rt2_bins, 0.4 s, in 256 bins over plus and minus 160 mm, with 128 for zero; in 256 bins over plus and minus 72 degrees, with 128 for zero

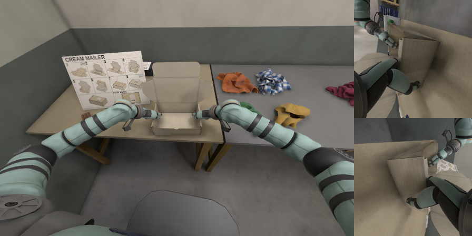R 564 -33 41, 58 2 -81, -10 99 -5, 13, tips 13 37 103, 16 62 105, 4 62 104. L 526 226 41, 56 15 -81, -18 98 6, 16, tips 13 -33 102, 17 -61 105, 4 -61 107. Base. Head 10 44. Camera 152 15 553, 59 12 -80, 17 -98 -3

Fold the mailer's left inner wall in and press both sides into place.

0 127 125 117 123 126 124 148 128 116 129 130 134 128 128 135 129 127 129 117 133 128 131 240 128 129 128 128 127 127 128 129 127 128 128 128 128 128
